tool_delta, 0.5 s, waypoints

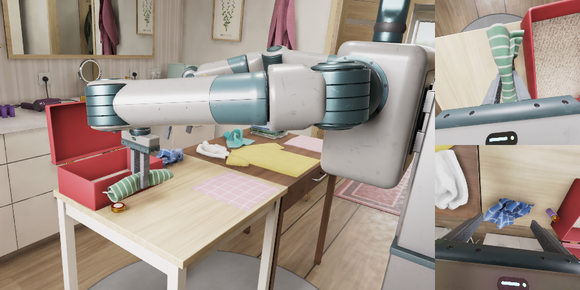R -145 399 1422, -20 97 14, -59 0 -80, 128. L -220 458 1012, 0 100 0, -79 0 61, 28. Base. Camera 534, 2 30 95, 100 -7 0

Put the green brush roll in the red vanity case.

R500500500 L502536445499500500498 B500500500
